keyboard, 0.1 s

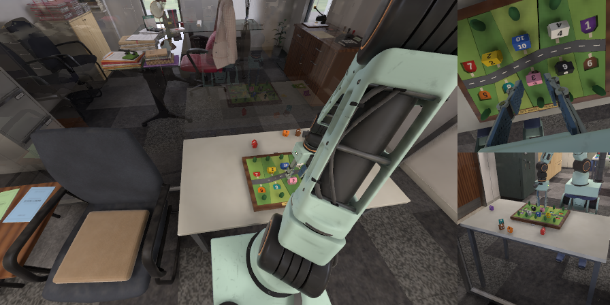R 295 603 376, -1 100 -1, 99 1 15, 46. Base. Camera 1412, 0 77 64, 100 0 0

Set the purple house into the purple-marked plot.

> d1 r4
